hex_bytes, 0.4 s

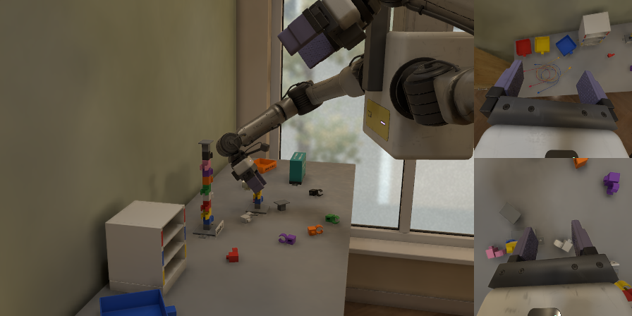R 75 522 1624, 60 78 -18, -17 -10 -98, 60. L 102 36 829, -76 63 17, 41 26 87, 94. Base. Camera 643, 0 25 97, 100 0 0

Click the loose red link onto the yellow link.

846C878C97F34C27155D2800800800800800800000800800800
